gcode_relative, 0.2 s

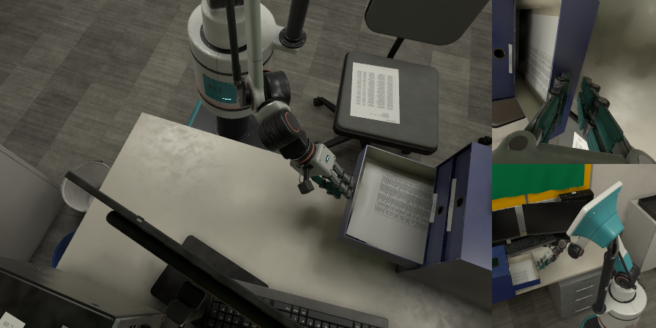R 442 452 104, 4 76 -65, -3 -65 -76, 20. Camera 791 285 865, -40 -10 -91, -31 95 3

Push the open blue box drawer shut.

G91 G1 X1.7 Y44.9 Z-0.3 A0.0 B0.0 C0.0 S19.7
